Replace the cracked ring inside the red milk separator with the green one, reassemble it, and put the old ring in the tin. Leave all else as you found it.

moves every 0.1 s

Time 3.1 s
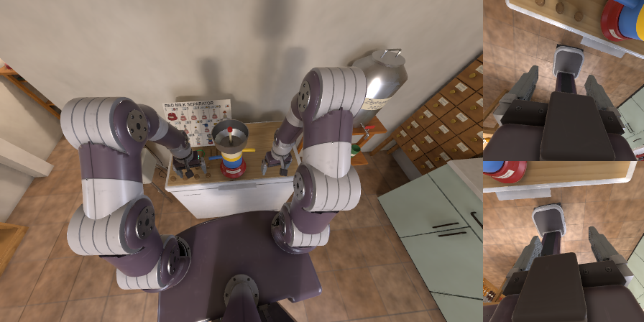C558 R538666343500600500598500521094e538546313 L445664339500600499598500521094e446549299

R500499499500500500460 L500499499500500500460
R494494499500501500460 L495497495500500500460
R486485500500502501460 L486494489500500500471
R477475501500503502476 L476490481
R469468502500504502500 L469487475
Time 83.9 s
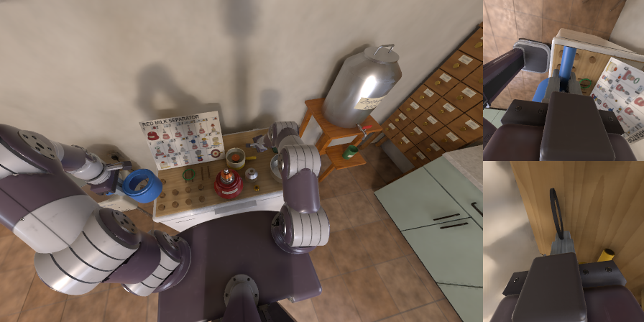C558 R523712416475582552535557426003e537608346 L382654313500600500478500598018e419548279

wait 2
R500499499
R500499499
hold
R500499499500500500516
hold
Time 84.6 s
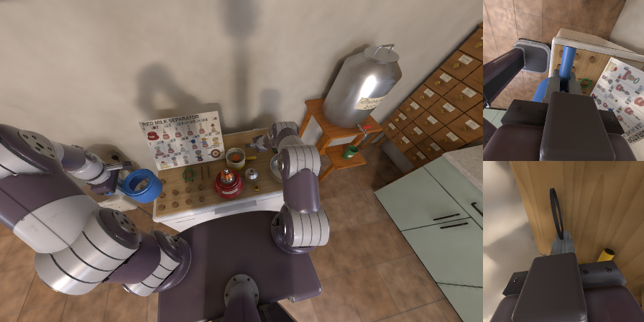C558 R522712416475582552535557426005e537608346 L382654313500600500478500598018e419548279

hold
hold
hold
hold
R502495496
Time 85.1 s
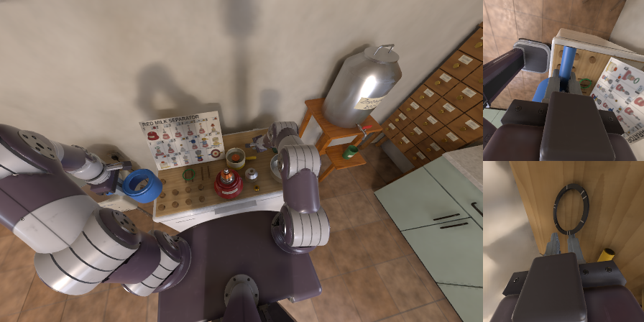C558 R522713416475582551535557426019e537608346 L382654313500600500478500598018e419548279

R504488492
R503481489498498497500
R498474488493495493500
R494473488490493491500
R493477488491493491500
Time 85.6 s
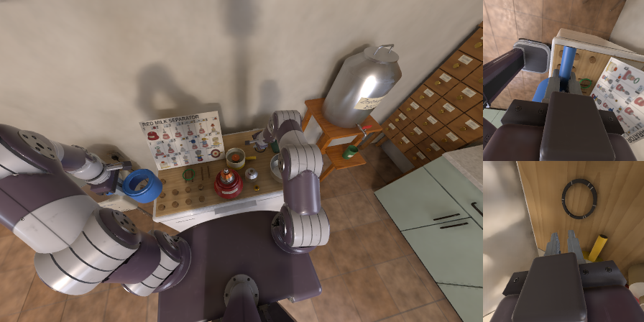C558 R522703412479587544543549424019e535595348 L382654313500600500478500598018e418548280

R492480488492493491500
R491482487492493492500
R489482484492491491500
R479481475492486489500
R468481467492482488500
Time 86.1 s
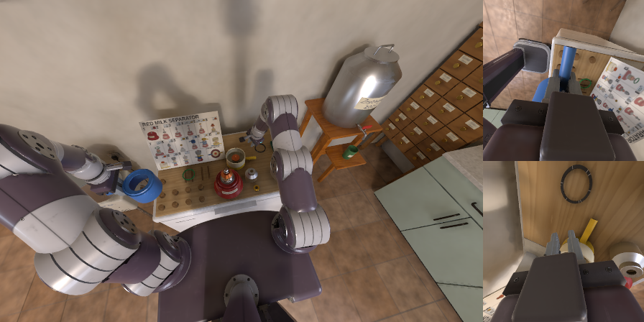C558 R515693404487595529562531428019e527582347 L382654313500600500478500598018e418547279

R461484463494480489500
R458487464495479490500
R455491466496478491500
R453494469497478492500
R451498472499478494500
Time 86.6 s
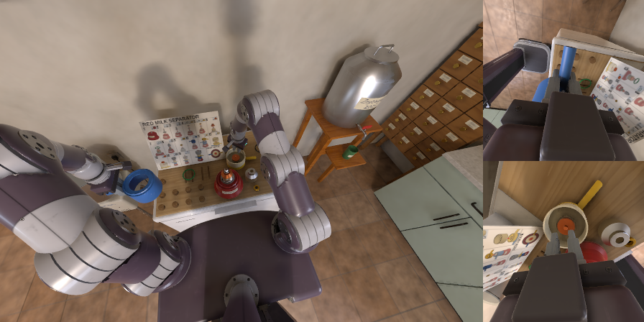C558 R492687388495598518588513455019e511575339 L382654313500600500478500598018e419548280

R450501476502479495500
R449502479505479496500
R448502480506479496500
R448504480507480496500
R449506481508482496500
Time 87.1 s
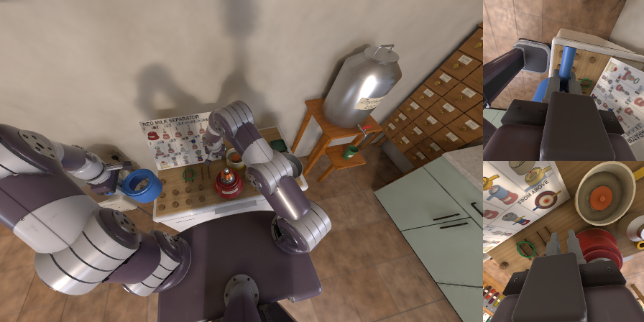C558 R465688378497597524599506491019e493578330 L382654313500600500478500598018e419548280

R450511482509486497500
R450515484509491498500
R453520485508495499500
R455525486508498500500
R460531488508501500500
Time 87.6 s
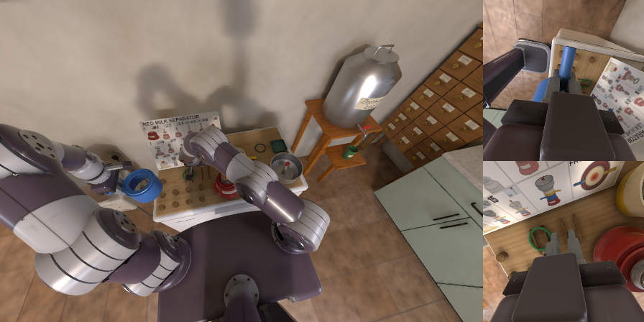C558 R439697370497593537600500506019e477592320 L383654314500600500478500598018e419548280

R468533491507502500500
R481531495505502501500
R493524498
R500513499501501501500
hold
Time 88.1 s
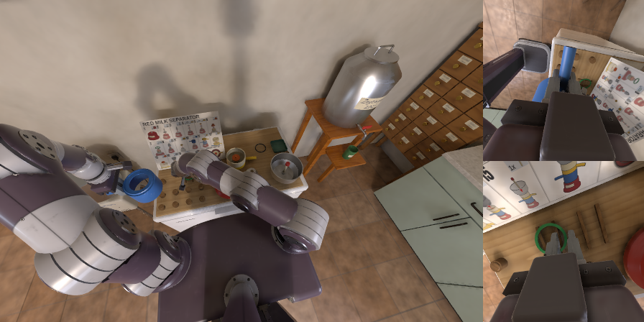C558 R430711368499590544600499503019e471611315 L383654314500600500478500598018e419547280

hold
hold
hold
R502499500
R503498500
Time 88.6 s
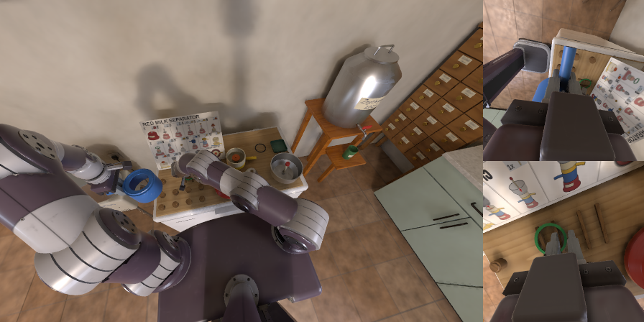C558 R430711368499590544600500503019e471611315 L383654314500600500478500598018e419547280

R503498500
hold
hold
R501505502
R502511504
